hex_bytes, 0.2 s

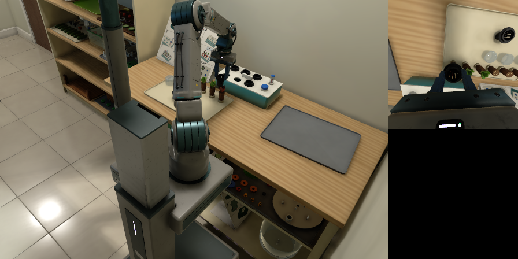R 157 736 1246, 0 100 0, -88 0 47, 39. Base. Camera 906, 2 66 75, 100 -4 0

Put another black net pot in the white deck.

5B77747FF7EB80B7E4B10800800800
